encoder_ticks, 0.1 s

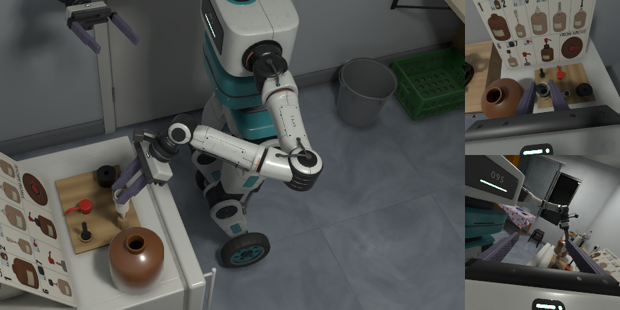R joints 50 33 -36 86 -44 87 -85, 415 -41 273, -41 91 -7, 86 41 30, 128. L joints 76 88 -69 123 -112 67 43, 496 402 178, 62 4 -78, 7 -100 1, 34. Torso joints 374. Base. Camera 611 1289 1522, -26 -55 -79, -95 30 10
2617,2418,1644,3022,1550,3040,1085,128,2909,3045,1266,3449,777,2807,2541,34,374,0,0,2048

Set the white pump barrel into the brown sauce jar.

2616,2418,1644,3022,1550,3039,1085,128,2920,3042,1279,3446,793,2827,2534,31,374,0,0,2048
